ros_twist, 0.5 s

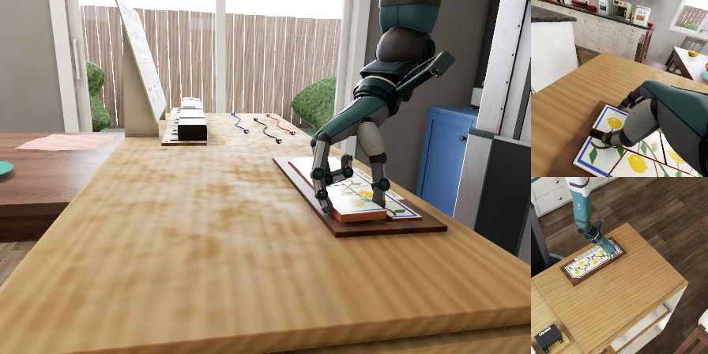R 501 274 42, 1 47 -88, 99 -9 -4, 34, tips 15 13 125, 15 79 126, 6 44 66. Camera 726 674 203, -26 -92 -29, -96 26 3

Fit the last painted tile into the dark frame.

twist: {linear: {x: 0.000, y: 0.000, z: 0.000}, angular: {x: 0.00, y: 0.00, z: 0.00}}
gripper: {position: 0.039}
thumb: {thumb_x: 0.000, thumb_y: -0.020, thumb_z: 0.000}
index: {index_x: -0.001, index_y: 0.020, index_z: 0.000}
middle: {middle_x: 0.000, middle_y: 0.000, middle_z: 0.000}
